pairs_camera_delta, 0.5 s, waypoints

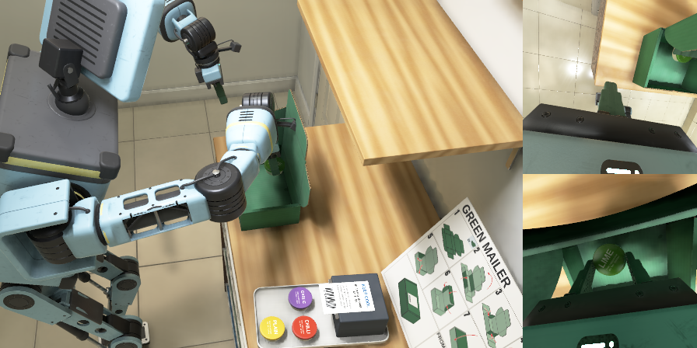R 32 -31 1522, 19 64 74, 17 72 -67, 55. L -110 -215 1604, 27 74 62, 13 61 -78, 0. Base. Camera 1188, 1 -68 -73

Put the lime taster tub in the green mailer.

R: position x=+3 y=+34 z=+48 rotation rx=+0.1 ry=+0.2 rz=+0.0 grip=-3 | L: position x=+0 y=+0 z=+0 | base forward=+0 left=+0 turn_left=+0.0
